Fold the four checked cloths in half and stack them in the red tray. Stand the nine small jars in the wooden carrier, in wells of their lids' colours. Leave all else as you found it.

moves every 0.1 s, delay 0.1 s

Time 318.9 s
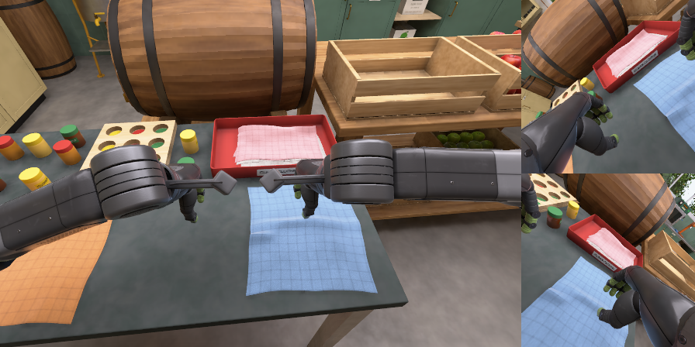C547 R521605327497600500490500600032t515524625i521571626m504571625r488571622l472573609e606560298 L468605325503600500501500400031t515476625i521430626m504430625r488430622l473427609e395585285 E497542

R499499499 B497550501
B497555501
B496559502
L499499499 B495562502
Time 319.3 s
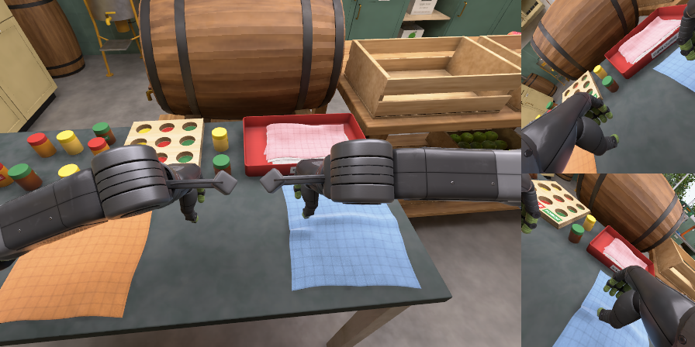C547 R522605327497600500490500600032t515524625i521571626m504571625r488571622l472573609e608560298 L468606325503600500501500400031t515476624i521430626m504430625r488430622l473427609e397585285 E497542

B495566502
B496566502
B496568502
B496566502
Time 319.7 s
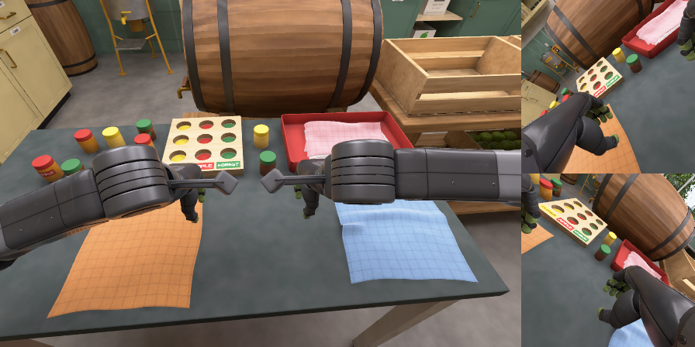C547 R522605327497600500490500600032t515524625i521571626m504571625r488571622l472573609e609560298 L468605325503600500501500400031t515476625i521430626m504430625r488430622l473427609e398585286 E497542

B496565501
B496562501
B496559502
B496554502
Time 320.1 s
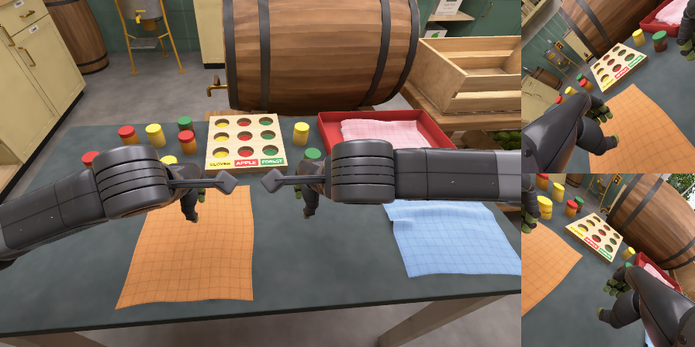C547 R522605327497600500490500600032t515524625i521571626m504571625r488571622l472573609e609560298 L468606325503600500501500400031t515476625i521430626m504430625r488430622l473427609e398585286 E497542

B496549501
B497543501
B498535501
B498527501
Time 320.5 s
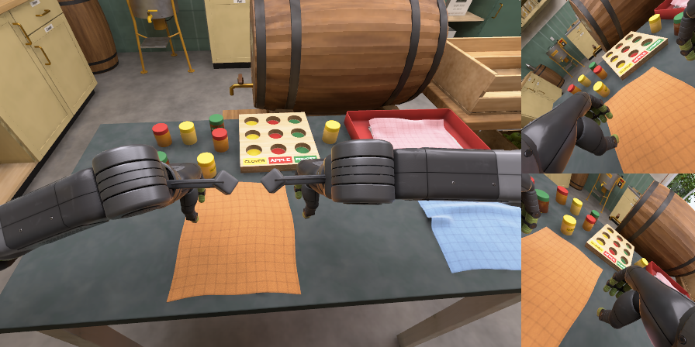C547 R522605328498600500490500600032t515524625i521571626m504571625r488571622l472573609e606560297 L469606325503600500501500400031t515476624i521430626m504430625r488430622l473427609e395585285 E497542

B499520501
B499512500
hold
hold
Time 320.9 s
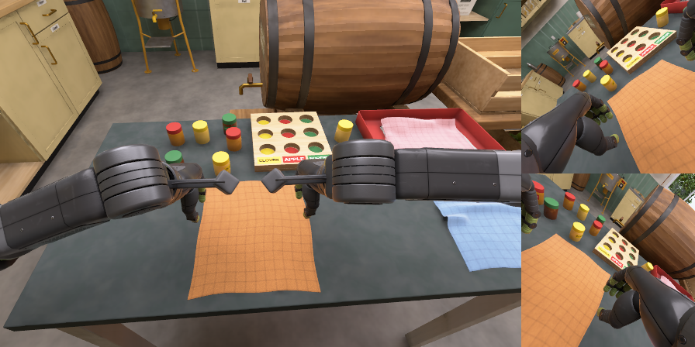C547 R522605327498600500490500600032t515524625i521571626m504571625r488571622l472573609e606560297 L469606325503600500501500400031t515476624i521430626m504430625r488430622l473427609e395585285 E497542

hold
hold
hold
R499503499 L499503499
